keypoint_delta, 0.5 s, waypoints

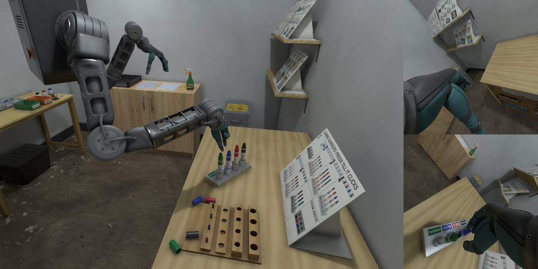R 96 477 857, 30 95 -6, 17 1 99, 26, tips 15 26 124, 23 67 125, 6 67 126, -10 40 66. L -230 249 1249, 0 100 0, -76 0 -65, 96, tips 15 12 123, 21 -106 124, 4 -106 125, -13 -107 122. Camera 669, 1 44 90, 100 -2 0

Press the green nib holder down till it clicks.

R529499495444511506446511515t500500500i500500500m500500500r500500500 L500500500500500500500500500
